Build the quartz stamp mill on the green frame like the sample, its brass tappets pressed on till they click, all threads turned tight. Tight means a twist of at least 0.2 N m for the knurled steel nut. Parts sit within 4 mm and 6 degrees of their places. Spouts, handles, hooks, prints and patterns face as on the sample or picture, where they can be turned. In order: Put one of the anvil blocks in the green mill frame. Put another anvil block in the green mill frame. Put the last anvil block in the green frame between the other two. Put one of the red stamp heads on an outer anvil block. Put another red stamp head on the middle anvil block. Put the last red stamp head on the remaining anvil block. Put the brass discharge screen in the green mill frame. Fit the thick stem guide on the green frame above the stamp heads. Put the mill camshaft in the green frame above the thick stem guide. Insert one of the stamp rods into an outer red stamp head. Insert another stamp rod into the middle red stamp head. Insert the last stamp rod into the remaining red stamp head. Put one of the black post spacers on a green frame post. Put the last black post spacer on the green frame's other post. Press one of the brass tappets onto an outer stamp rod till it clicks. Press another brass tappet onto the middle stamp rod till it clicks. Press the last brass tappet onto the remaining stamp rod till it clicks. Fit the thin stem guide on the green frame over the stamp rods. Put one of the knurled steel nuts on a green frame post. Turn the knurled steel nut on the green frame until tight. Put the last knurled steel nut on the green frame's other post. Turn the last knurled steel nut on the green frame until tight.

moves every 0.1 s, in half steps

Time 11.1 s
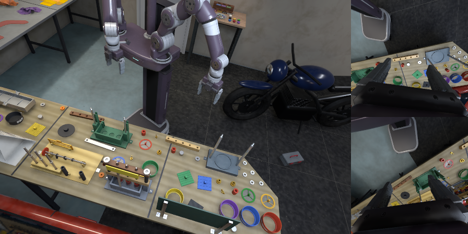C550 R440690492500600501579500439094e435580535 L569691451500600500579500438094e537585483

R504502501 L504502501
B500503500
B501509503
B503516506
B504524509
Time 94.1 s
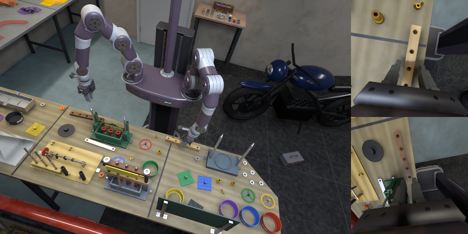C550 R400738471501600500525500597016e423616482 L546774428468594510529499596046e563652431

L502522502
L502514502
hold
L500504500
hold
L502502500500500500460
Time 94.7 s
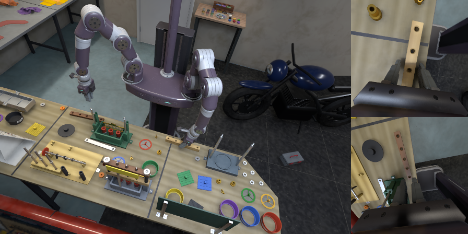C550 R400738471501600500525500597016e423616482 L546777428469594510529500596046e563655431

L502502500500500500460
L500502502500500502462
hold
L500500502500500500500
L496484501
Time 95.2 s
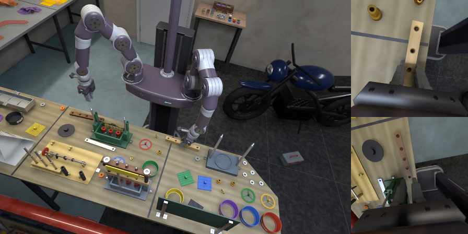C550 R400738471501600500525500597016e423616482 L546777428468594510529500596026e563655431

L488466500
L465450503
L444440505
L428436507500498502500
L422436508
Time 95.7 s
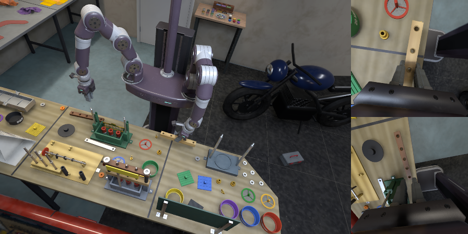C550 R400738471500600500525500597016e423616482 L535762429469595509528500596026e553641437

L418434507
L416434509
Re506498503 L417436511e454440525
Re508498503 L417434511e457440526
L417434511
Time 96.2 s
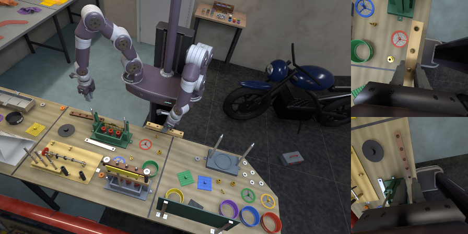C550 R400738471501600500525500597016e423616482 L512744432469595509528500596026e539624446

L417434513501500504500
L417436515
L413436515
L411444512501502504500
L407450512
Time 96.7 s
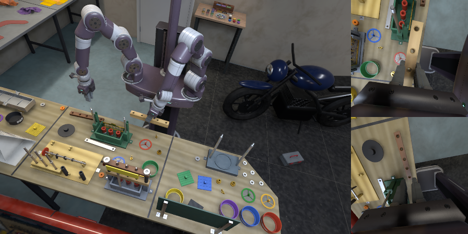C550 R400738471501600500525500597016e423616482 L488726436468594510528500596026e531612454

L401456509501500504500
L398464504
L394470502500498502500
L392476501
L393482499500498502500
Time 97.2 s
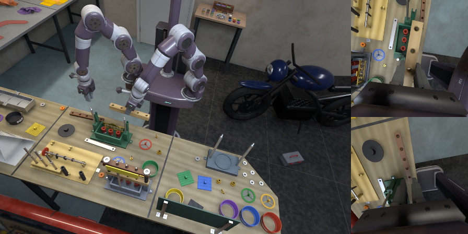C550 R400738471501600500525500597016e424616482 L460717438468594510528500596026e520613456

L393486497
L399492496500498502500
L410500496
L434508498500498502500
L460512498
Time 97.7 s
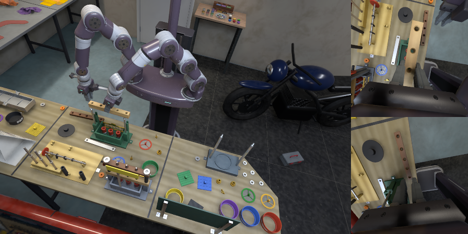C550 R400738471501600500525500597016e424616482 L435715438468594509526499597026e505621454

L482508499
hold
hold
L502502500
hold
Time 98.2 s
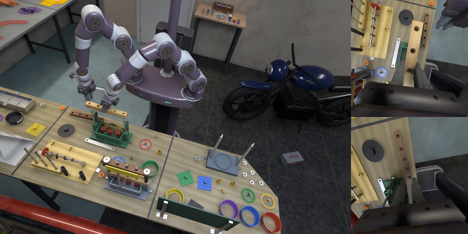C550 R400738471501600500525500597016e424616482 L433716437467594509526500597026e504623454

L504510499
L506518499500500498500
L506522499
L504526501
L504538503
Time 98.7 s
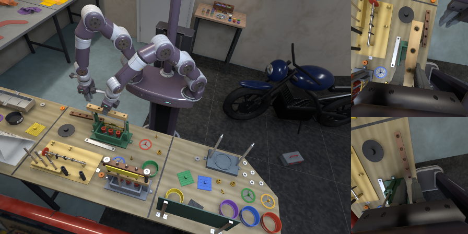C550 R400738471501600500525500597016e424616482 L433721437468594509526499597026e502625453

L502550502
L502556500
L504560501
L504560501
L504562501
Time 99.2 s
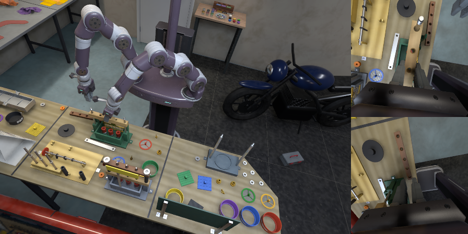C550 R400738471501600500525500597016e424616482 L433737437469594509526499597026e495633450

L502562500
L504560503
L504550503
L504540501
L504528501
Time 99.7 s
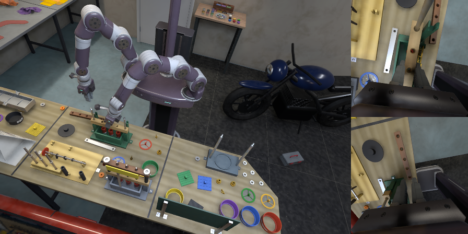C550 R400738471501600500525500597016e424616482 L433751437468594509526499597026e490643448

L502518500
L502508500
hold
hold
R495506479501500504500 L504502503500500500510
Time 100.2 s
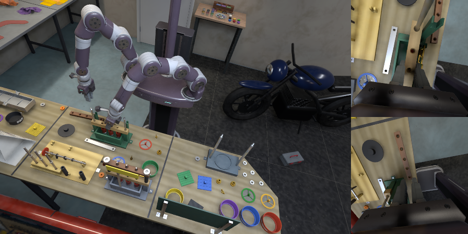C550 R400738471501600500525500597016e424616482 L433754437468594509526499597026e489644447

R487510455503498509500 L504498503
R478514434503498509500 L502480500
R473518417500500510500 L504456499
R470520408500500510500 L512434498498500498500
R469520404500498510500 L525420498499502494500
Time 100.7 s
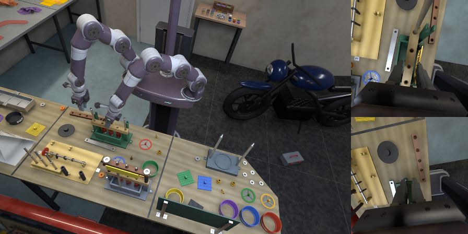C550 R393742452492600503525499597016e422622469 L434744437469595509526500597036e493637449

R471522404501500508500 L541416496499502494500
R473526405499500506511 L556416493499502496500
R475530405499500506500 L569422489
R475532405499500508500 L577430486500504498500
R475534405499500508500 L588444482501504496500
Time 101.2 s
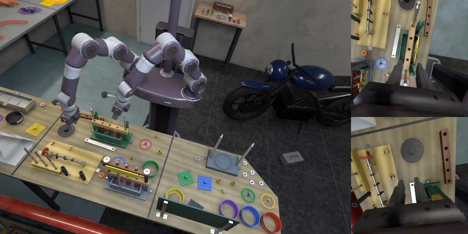C550 R386749428487599505525499597027e419635452 L447724434471595508527500596036e510619452

R473534405499502508500 L596458479
R473536405499502508500 L600472479
R474536407499500508500 L604484480499502496500
R475538413501500508500 L609492479499502494500
R478538424501500508500 L609496479499500494500
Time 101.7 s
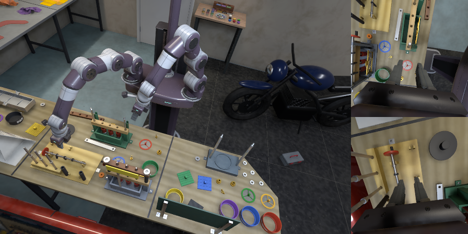C550 R378759399480598507526499597027e418656438 L476714427473596508529500596036e529610454

R484532445499500508500 L608500481
R491526466499500506500 L610502483499498494500
R496514485 L612504485
R498506498 L610506485499500494500
R500500502498500502500 L608506485499500494500
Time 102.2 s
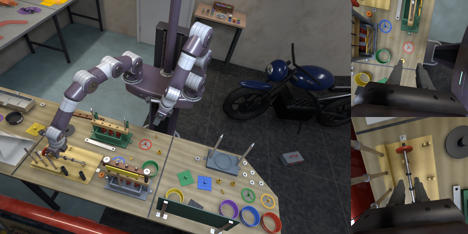C550 R375765391476597507526499597027e419667433 L505714422476597507528500596036e542606457

L610506485499498494500
L610506485
L612504485499500494500
L610504485499500494500
L609506487499498494500
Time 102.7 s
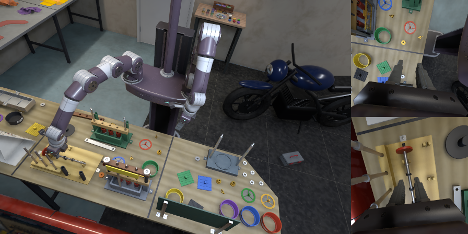C550 R375765391476597507526500597027e419667433 L535714417478597506527500596036e551606457

L607506487499498494500
L607506487499500494500
L603506486499500492500
L593506488
L572504491499498494500
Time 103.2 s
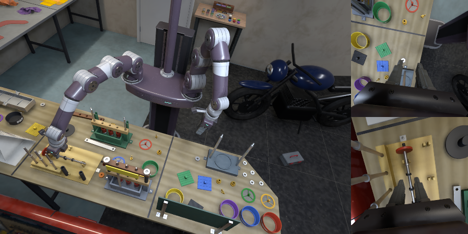C550 R375765391476597507526500597027e419667433 L562715413481598505526500596036e560607453

L550504494
L527502498
L510502502
hold
hold
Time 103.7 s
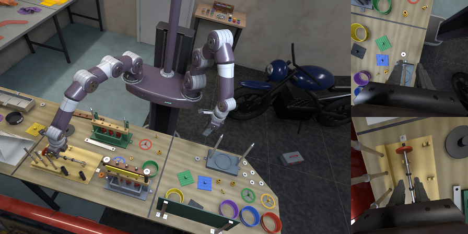C550 R376765391476597507526500597027e419667433 L569715412483598505525499597036e562608452

hold
hold
R502520500502498502500
R502538500
R502542500
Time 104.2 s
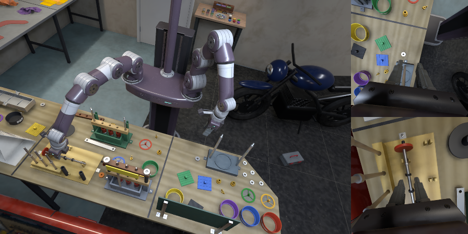C550 R376770391475596507525499597027e419670433 L569715412484599505525499597036e562608452

R500534500
R502526502500500500500
R502516502
hold
hold
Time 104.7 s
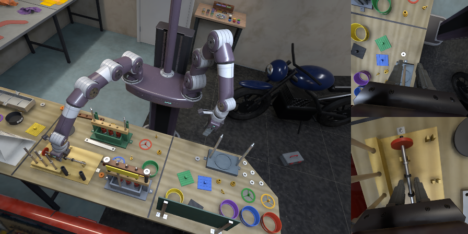C550 R376775391475596508525499597027e418676432 L569715412484599505525499597036e562608452

R500500502500500500473
hold
hold
hold
R500496500
R500480502
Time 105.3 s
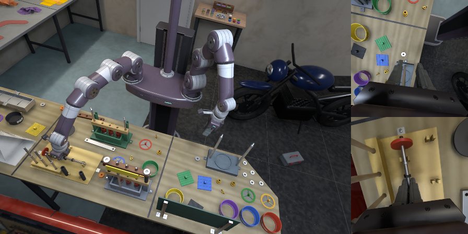C550 R376774391475597508525499597008e418675432 L569715412484599505525499597036e562608452

R502458502
R512446512
R527438524
R540432539
R553428549
